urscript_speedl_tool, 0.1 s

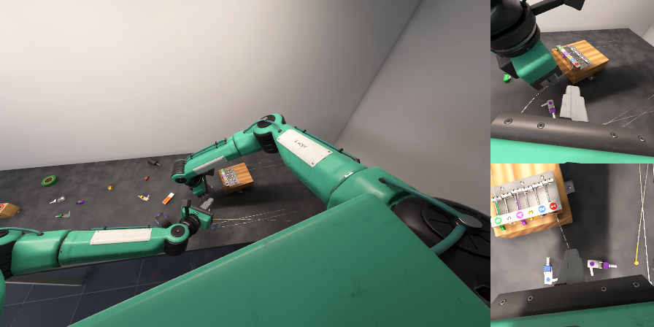R -160 704 386, 40 91 9, 29 -3 -96, 0. L -145 639 301, 31 47 83, 93 0 -36, 0. Base. Head -22 51. Camera 753, 0 78 62, 100 0 0

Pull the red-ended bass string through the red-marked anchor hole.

speedl(in_tool([0.000, 0.000, 0.000, 0.00, 0.00, 0.00]), a=5) # right
rq_move(255) # right
speedl(in_tool([0.000, 0.000, 0.000, 0.00, 0.00, 0.00]), a=5) # left
rq_move(255) # left
set_base([0.000, 0.000, 0.00])
set_head([0.00, 0.00])
